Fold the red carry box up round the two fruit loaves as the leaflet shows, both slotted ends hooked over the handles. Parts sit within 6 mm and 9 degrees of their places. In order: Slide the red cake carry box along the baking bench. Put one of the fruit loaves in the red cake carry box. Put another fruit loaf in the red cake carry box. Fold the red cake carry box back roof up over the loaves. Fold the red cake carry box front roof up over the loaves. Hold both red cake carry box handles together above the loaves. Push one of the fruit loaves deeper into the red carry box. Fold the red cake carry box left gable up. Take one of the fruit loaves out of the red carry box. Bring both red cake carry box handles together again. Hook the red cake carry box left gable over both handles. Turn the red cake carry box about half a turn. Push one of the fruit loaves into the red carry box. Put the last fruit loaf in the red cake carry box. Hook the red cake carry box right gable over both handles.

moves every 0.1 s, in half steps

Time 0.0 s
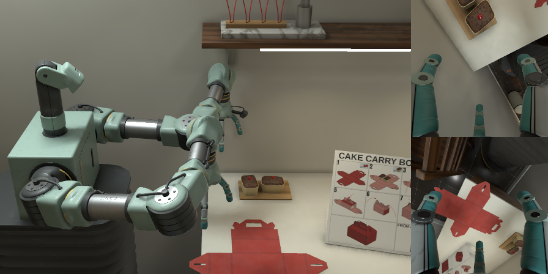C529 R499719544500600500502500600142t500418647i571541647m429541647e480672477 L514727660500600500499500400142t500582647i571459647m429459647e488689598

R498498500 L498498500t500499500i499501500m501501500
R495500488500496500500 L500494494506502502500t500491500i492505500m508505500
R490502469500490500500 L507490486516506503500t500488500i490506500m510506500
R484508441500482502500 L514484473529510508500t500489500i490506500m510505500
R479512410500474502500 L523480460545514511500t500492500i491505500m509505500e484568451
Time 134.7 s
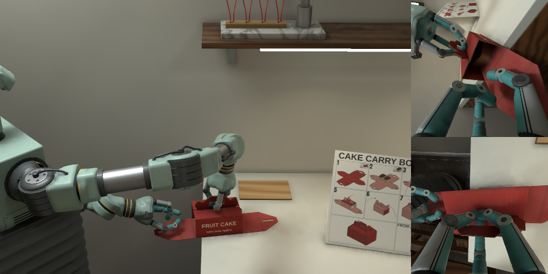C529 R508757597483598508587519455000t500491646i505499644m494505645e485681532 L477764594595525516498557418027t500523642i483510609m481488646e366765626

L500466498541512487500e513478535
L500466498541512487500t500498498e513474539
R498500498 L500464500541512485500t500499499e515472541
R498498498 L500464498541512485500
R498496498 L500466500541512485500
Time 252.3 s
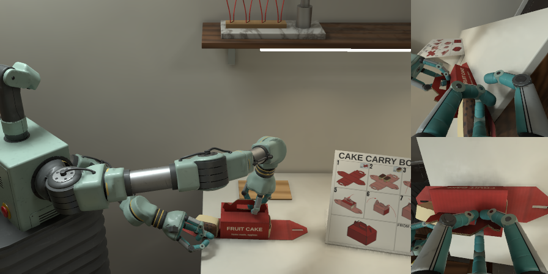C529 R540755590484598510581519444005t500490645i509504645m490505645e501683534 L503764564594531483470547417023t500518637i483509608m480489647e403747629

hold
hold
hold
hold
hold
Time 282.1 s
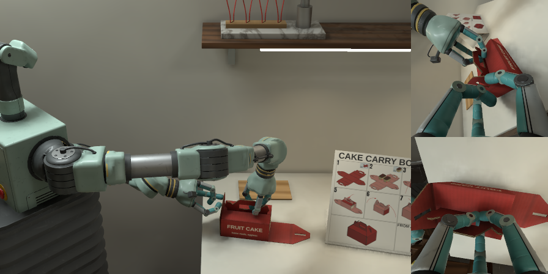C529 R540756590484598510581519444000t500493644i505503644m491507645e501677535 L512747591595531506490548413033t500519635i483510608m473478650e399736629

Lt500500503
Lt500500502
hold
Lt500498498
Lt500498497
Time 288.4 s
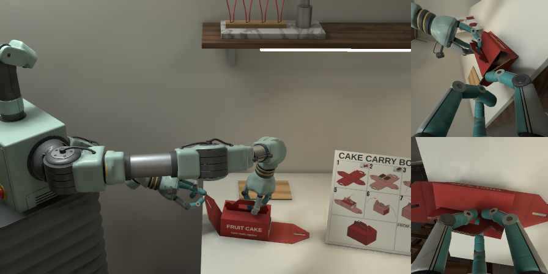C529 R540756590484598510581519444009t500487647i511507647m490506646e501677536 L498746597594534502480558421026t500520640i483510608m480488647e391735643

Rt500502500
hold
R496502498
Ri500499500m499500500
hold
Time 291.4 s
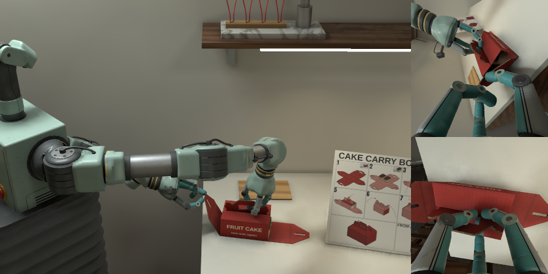C529 R540756590484598510581519444009t500487647i511506647m489506647e501677536 L498746597594534502480558421026t500520640i483510608m480488647e391735643

hold
R496496500
R496496498i502501501
R496496498
hold
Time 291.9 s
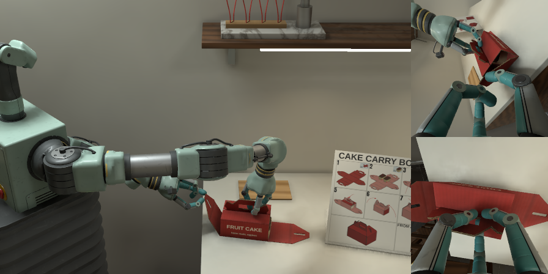C529 R540756590484598510581519444010t500487647i512506646m488507647e501677535 L498746597594534502480558421026t500520640i483510608m480488647e391735643

hold
Rt500500499m501501500
Rt500500499
Rt500501500
Rt500500501
Rt500501500i499500500m502499499
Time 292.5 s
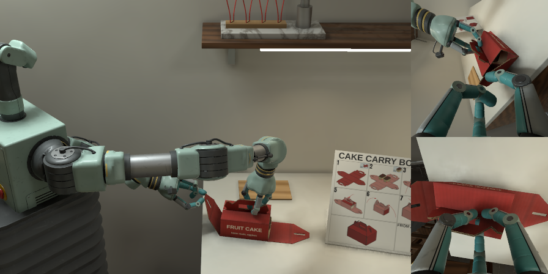C529 R540755590484598510581519444010t500487647i512506646m488507647e501677535 L498746597594534502480558421026t500520640i483510608m480488647e391735643

Rt500504498i494497497m506496497
hold
hold
Rt500502499i498499500
Rm504498499
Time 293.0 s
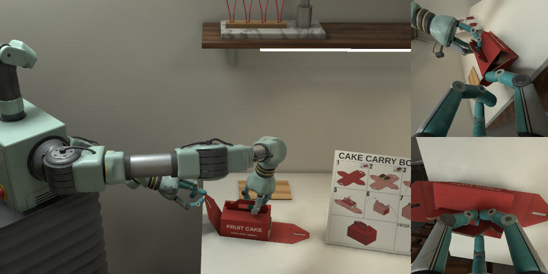C529 R540755590484598510581519444005t500488646i508504645m490505646e501677535 L498746597594534502480558421026t500520640i483510608m480488647e391735643

Ri499500500
Rt500501499i500501500m503499499
Rt500501500m502499499
Ri501501501m501500500
Rt500501500
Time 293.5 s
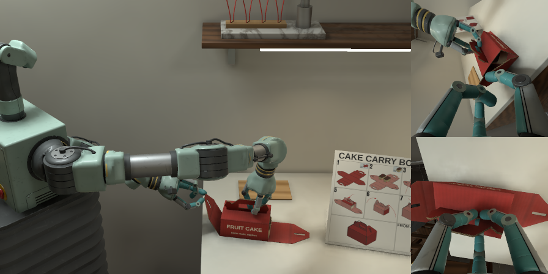C529 R540755590484598510581519444007t500488646i509505646m490505646e501677535 L498746597594534502480558421026t500520640i483510608m480488647e391735643

hold
Rt500500499i501501500
hold
hold
Rt500501500i500501500
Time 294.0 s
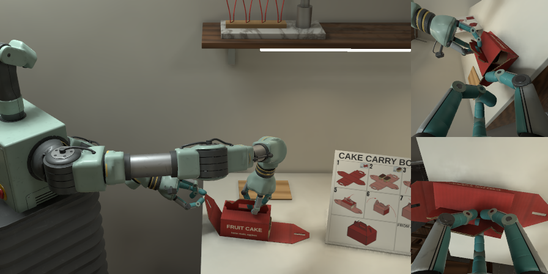C529 R540755590484598510581519444007t500487646i509505645m490505646e501677535 L498746597594534502480558421026t500520640i483510608m480488647e391735643

Rt500504499i496498498m505497498
R494496500 L496498500
R494488500498500496500t500491501i507505501m494504500 L490498501
R496478500496500494500t500476502i527516503m475515502 L484498503
R496474500496500494500t500464502i534520503m467519502 L475498506498500498500
R500474500t500468500i536521500m465521500 L467500508496502498500
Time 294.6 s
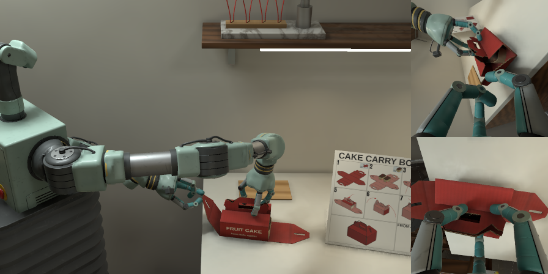C529 R540753590487599509581516444061t500460648i533518648m467519648e501675535 L496746597594534502481558421026t500520640i483510608m480488647e390736644

R500476498t500479499i528517497m472517497 L465502507494502498500
R502478500i521513496m480512496 L463500507494502496500
R502480500t500497499i510507497m491505497 L463502507
R502482500i497499501m503498501 L463500507496502496500e473508518
R502484502t500507499i485491502m514492502 L467500506e479504516
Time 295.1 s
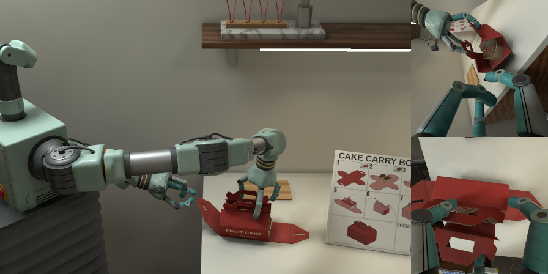C529 R541749590487599508581516444102t500446647i553531645m447531645e501673535 L489747599595532499481556419026t500520640i483510608m480488647e383740647

R502488502t500514499i476486501m523487501 L476500504e483502515
R502490502t500519498i472483497m528484497 L484498501498500498500e491502507
Ri480489497m520489497 Le496500504
R500494500t500514498i486492497m514492497
R498492502t500493502i511507503m490506503
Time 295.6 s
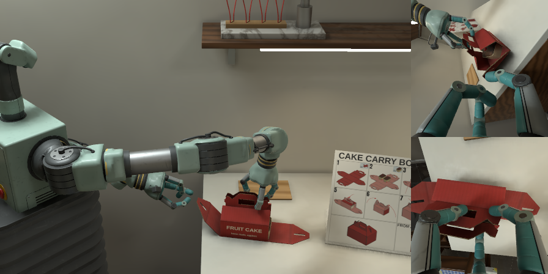C529 R542748591487599508581516444045t500467645i525514644m474515644e501672536 L487747599595531499481555419026t500520640i483510608m480488647e381740648

R498492502t500481502i523514503m477513503 L496498500
R498490502t500478502i526515502m475514502
R498488502i514508500m487508500
R496486502i504502500m496502500
R496484502m501500500
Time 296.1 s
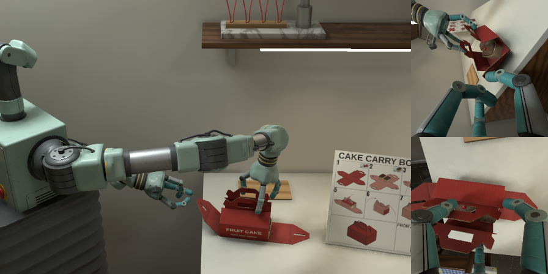C529 R542746591487599508581516444094t500446647i548528647m452528647e501672537 L486747599595531499481555419026t500520640i483510608m480488647e381740648

R496480502
R496478502
R496476504
R496476504
R496480504
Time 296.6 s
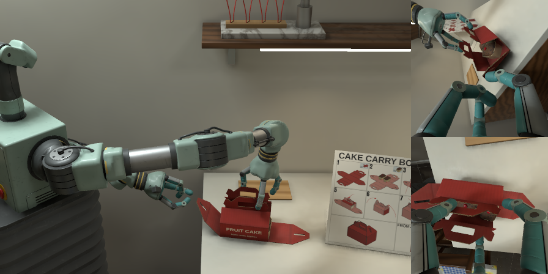C529 R543743592487599508581516444094t500445647i547527647m452528647e501670538 L486747599595531499481555419026t500520640i483510608m480488647e381740648

R496486502
hold
hold
hold
hold
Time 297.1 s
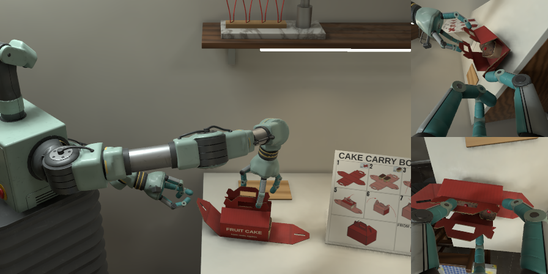C529 R543742592487599508581516444094t500445647i547527647m452528647e501669538 L486747599595531499481555419026t500520640i483510608m480488647e381740648

hold
hold
hold
hold
hold
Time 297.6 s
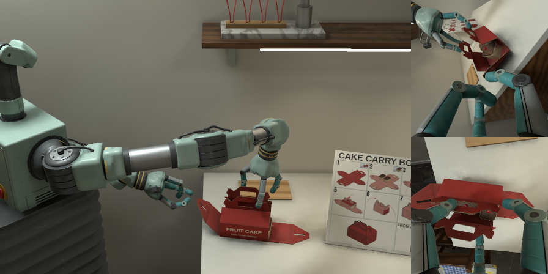C529 R543742592487599508581516444094t500445647i547527647m452528647e501669538 L486747599595531499481555419026t500520640i483510608m480488647e381740648

hold
hold
hold
R494490498
R494484498
R494474498
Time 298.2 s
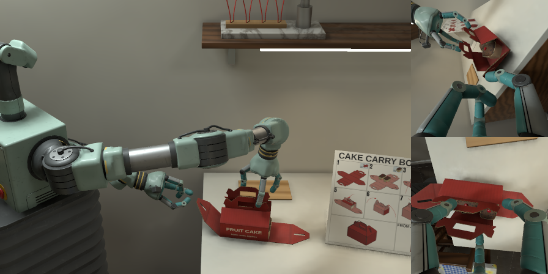C529 R543741592487599508581516444093t500445647i547527647m452528647e501669538 L486747599595531499481555419026t500520640i483510608m480488647e381740648

R494468500
R494462500
R494460500
R486456501
R480454502500504500500
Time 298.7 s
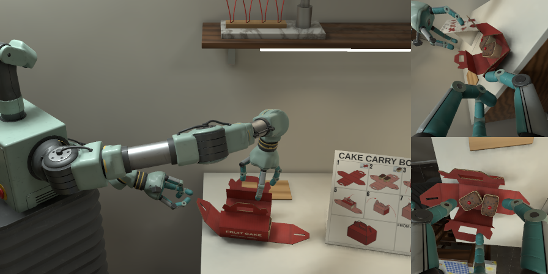C529 R542733592487599508581516444093t500445647i547527647m453528647e500665537 L486747599595531499481555419026t500520640i483510608m480488647e381740648

R470460502498520498500
R464468501496538498500
R462482501492558497500
R466494501492570497500
R468504500492576497500
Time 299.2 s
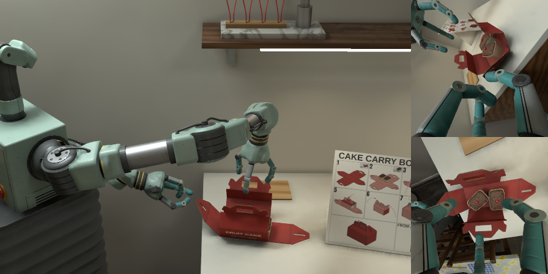C529 R536729593491599508559512420093t500445647i547527647m453528647e500660531 L486747599595531499481555419026t500520640i483510608m480488647e381740648

R470506500492578497500
R470508500492580497500
R470508500492580497500
R470508500490580497500
R470508500490580497500
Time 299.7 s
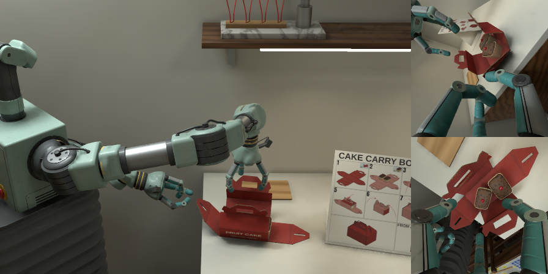C529 R531732593497600505507505400093t500445647i547527647m453528647e500660527 L486747599595531499481555419026t500520640i483510608m480488647e381740648

R470508500492580497500
R470508500492578497500
R474506500494568498500
R480504498494554498500
R486502499496534500500
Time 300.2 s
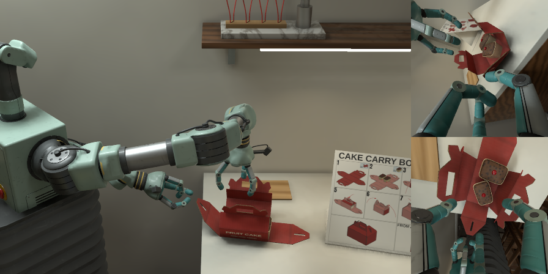C529 R526734593500600501460501409093t500445647i547527647m453528647e501660527 L486747599595531499481555419026t500520640i483510608m480488647e381740648

hold
hold
R496496500
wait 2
R498510498500506498500e501506510
R498528496500514498500e502514506
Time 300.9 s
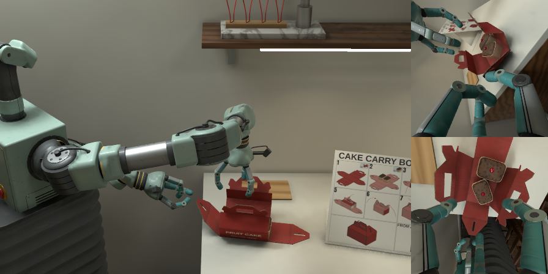C529 R526734592500600500455500411093t500445647i547527647m453528647e501660528 L486747599595531499481555419026t500520640i483510608m480488647e381740648

R500554494500520500500e503528508
R503572492500522500500
R502584494500518500500 L498496500
R498588496
R496588500
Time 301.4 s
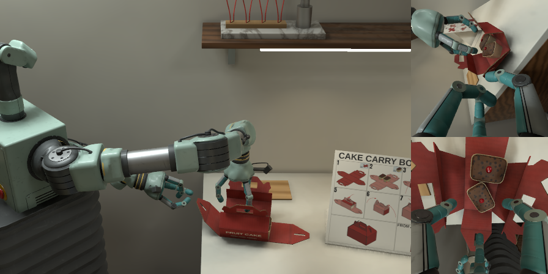C529 R527749591500600500444500417093t500445647i547527647m453528647e501668529 L487747599595531499481555419026t500520640i483510608m480488647e381740648

R496586500
R496578500
R496566500
R498550500
R496536500
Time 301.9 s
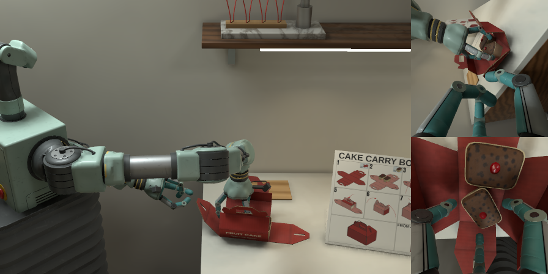C529 R527765591500600500444500417093t500445647i547527647m453528647e502677531 L487747599595531499481555419026t500520640i483510608m480488647e381740648

R498520500
hold
hold
R496498500
hold
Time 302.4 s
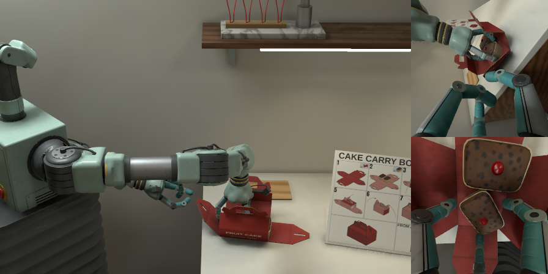C529 R527768591500600500444500417093t500445647i547527647m453528647e502679532 L487747599595531499481555419026t500520640i483510608m480488647e381740648

hold
Rt500504500i497498500m503498500
Rt500511500i490494500m510494500
Rt500511500
Rt500501500i498499500m502499500
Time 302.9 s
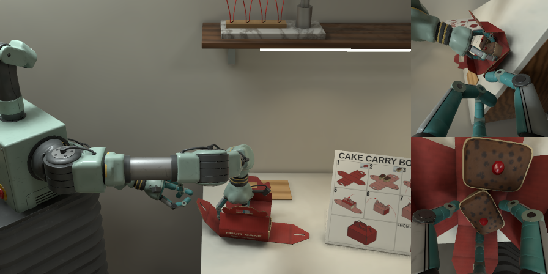C529 R527768591500600500444500417076t500454647i540523647m460524647e502679532 L487747599595531499481555419026t500520640i483510608m480488647e381740648

Rt500503499i496498499m504497499
Rt500501500i498499500m502499500
Rt500505499i495497499m505497499
Rt500503500i498499500m502499500
Ri496498500m504498500
Rt500503500
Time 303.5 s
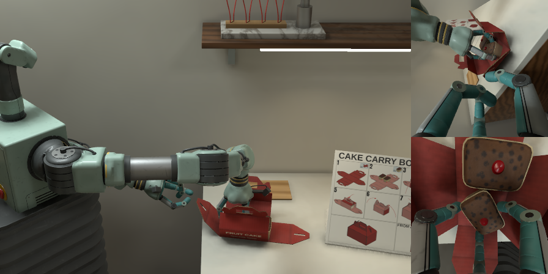C529 R527768591500600500444500417070t500457647i538522647m464521647e502679532 L487747599595531499481555419026t500520640i483510608m480488647e381740648

Rm504498500
Ri495497499
Rt500503499m503498499
hold
hold
Rt500503500
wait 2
R496492500m503499500
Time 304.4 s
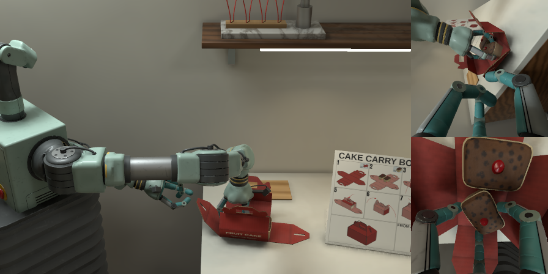C529 R527768591500600500444500417067t500458646i537522647m465519646e502679532 L487747599595531499481555419026t500520640i483510608m480488647e381740648

R494490500
R492486499500490500500t500502500m502499500
R490486501500478500500i496498500m502500500
R486486501500464500500t500501500i497498500
R484490503500454500500m501500500
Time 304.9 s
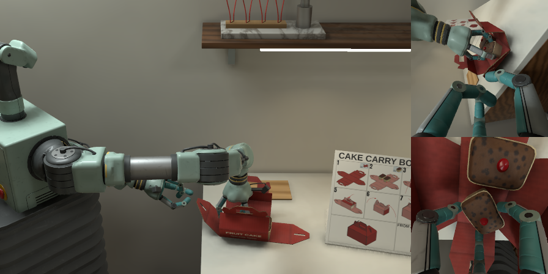C529 R526767592500600500452500412068t500458647i537522647m465520647e502678531 L487747599595531499481555419026t500520640i483510608m480488647e381740648

R482492503500448498500
R484494503500448498500
R484496501500446500500
R486496499500446500500m502500499
R486496499500446500500i496497499
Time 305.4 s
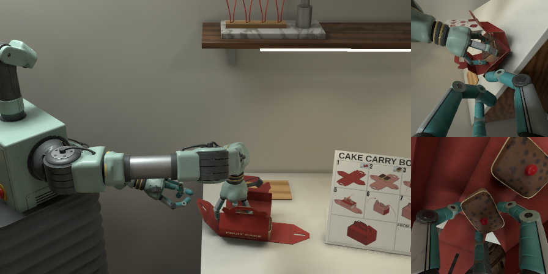C529 R523766592500600500488500401068t500458647i537522647m464520647e502677531 L487747599595531499481555419026t500520640i483510608m480488647e381740648

R488496499500448500500t500502499
R488496497500448500500t500503500i495497499m503499500
R490498497500448500500m504498500
R490496497500452500500t500503500i495497499
R492496497500462498500
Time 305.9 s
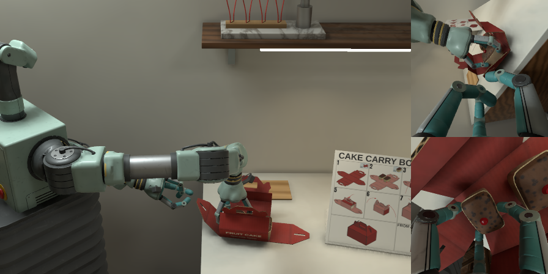C529 R521766592500600500525500403067t500458647i537522647m465519647e502676531 L487747599595531499481555419026t500520640i483510608m480488647e381740648

R494496500500476498500i496497499m502499499
hold
Rt500502500m501500500
R496496500500498500500i497498499
hold
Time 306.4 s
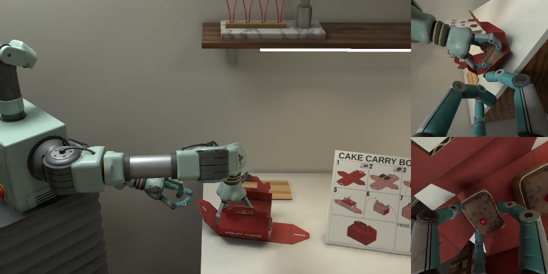C529 R521767592501600501535500406068t500458647i537522647m464520647e502676531 L487747599595531499481555419026t500520640i483510608m480488647e381740648

Ri497498500m502500500
Rt500501499
hold
R498496498
R500498496t500503499i496497499
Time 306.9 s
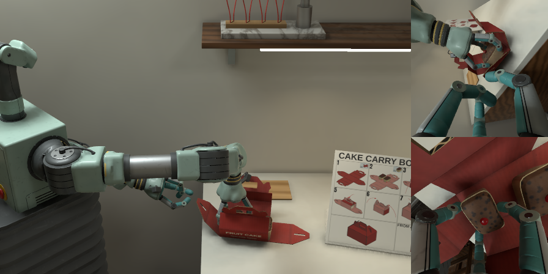C529 R521767592500600501535500406068t500458647i537522647m464520647e502676530 L487747599595531499481555419026t500520640i483510608m480488647e381740648

R500500496t500504500i494496499m504498499
R500502496
R500502498
Ri496497499m503499500
R498498500t500502499m502500500
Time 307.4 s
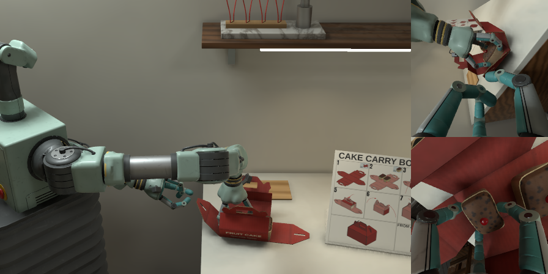C529 R522768591500600501535500406066t500459647i537522647m465519646e502677530 L487747599595531499481555419026t500520640i483510608m480488647e381740648

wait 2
Rt500501500i497497500m502500500
hold
R496498500
Rt500499500i499499499m500501500
Rt500495500i503501499m496503500
Rt500492500i506503499m492505500
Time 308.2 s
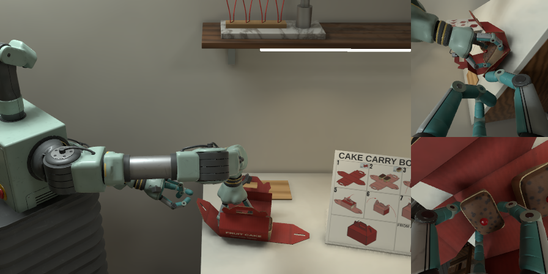C529 R522768591501600501535500406070t500457647i538523647m463520647e502677530 L487747599595531499481555419026t500520640i483510608m480488647e381740648

Rt500492500i506503500m492505500
hold
Rt500498500
Rm499501500
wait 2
R498484500
